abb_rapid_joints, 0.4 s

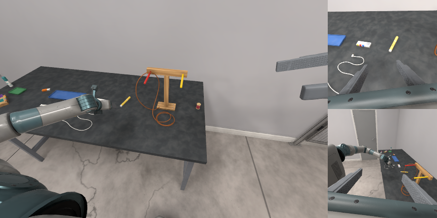R joints 58 39 -4 122 -59 88 0, 445 -151 1421, -2 94 -34, 99 -3 -14, 128. L joints 21 73 -38 115 -152 65 73, 597 558 983, 61 30 -73, 43 -90 -1, 90. Torso joints 837. Camera 133 27 1566, 68 22 -70, 31 -95 0
T_ROB_R: MoveAbsJ [57.7,38.7,-4.2,121.6,-58.8,87.8,-0.2], vmax, fine, tool0;
T_ROB_R: g_MoveTo 128.0;
T_ROB_L: MoveAbsJ [21.2,73.3,-38.2,115.1,-152.4,64.9,72.7], vmax, fine, tool0;
T_ROB_L: g_MoveTo 89.8;
Set_torso [837.3];

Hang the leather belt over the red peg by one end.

Stop;
